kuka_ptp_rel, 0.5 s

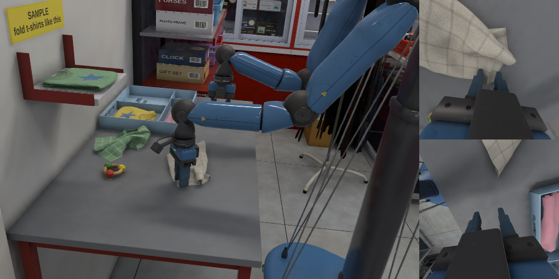R joints -5 11 99 6 -109 -78, 495 -160 923, 1 10 -99, 100 -9 0, 40. L joints -4 26 62 0 -87 -146, 584 178 834, 0 0 -100, -49 87 0, 28. Torso joints 756. Base. Camera 457 1141 1443, 5 -90 -43, -99 -8 7

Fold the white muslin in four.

L: PTP_REL {A1 0.00, A2 0.01, A3 -0.01, A4 0.05, A5 0.03, A6 -0.02}
L: GRIP(22.1)
